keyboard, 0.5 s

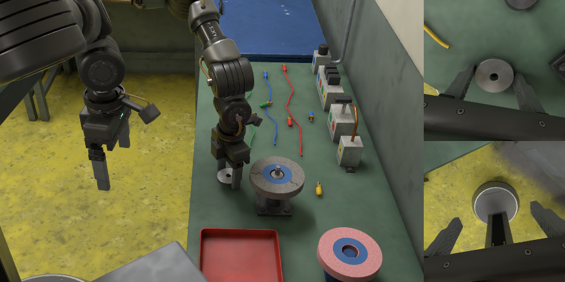R -171 589 676, 0 100 0, -16 0 -99, 110. L 54 828 903, 0 100 0, 47 0 -88, 63. Camera 842, 1 62 78, 100 -1 0

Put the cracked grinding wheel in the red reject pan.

L> d1 r18 w2 k1 z9
